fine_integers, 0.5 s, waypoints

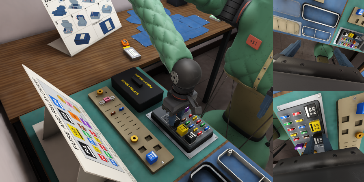R 648 2 66, 0 -1 -100, 100 -2 0, 27. L 615 283 279, 0 0 -100, 0 -100 0, 110. Camera 1098 324 686, -47 -57 -68, -79 61 3
64830,247,6637,22462,21933,-128,2656,61523,28290,27852,-31414,-17,35,11000

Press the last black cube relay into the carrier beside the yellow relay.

64723,178,4091,22449,21933,-118,1754,61461,28275,27897,-31416,-18,45,11000
